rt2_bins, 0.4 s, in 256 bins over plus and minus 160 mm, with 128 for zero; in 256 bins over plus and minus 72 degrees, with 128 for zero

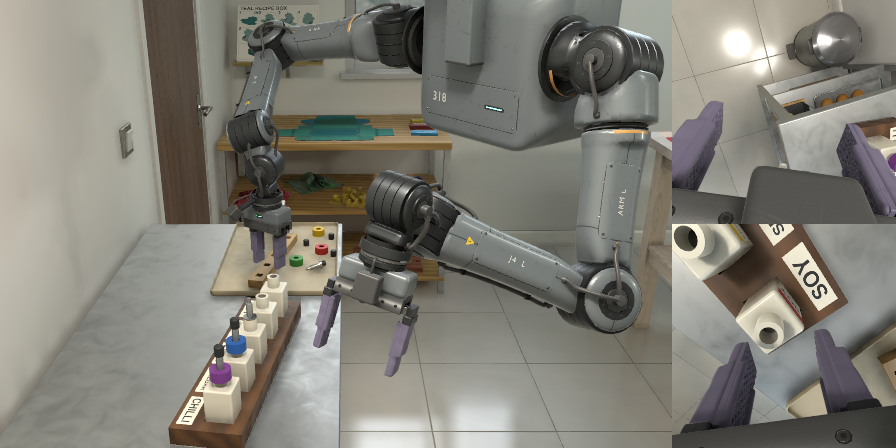R 303 -360 1017, 0 0 -100, 35 -94 0, 48. L 490 220 1142, 33 1 -94, 50 -85 17, 94. Camera 966 874 1640, -52 -77 -36, -82 57 -1

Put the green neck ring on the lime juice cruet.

0 79 71 107 128 128 141 125 128 128 128 128 128 128 0
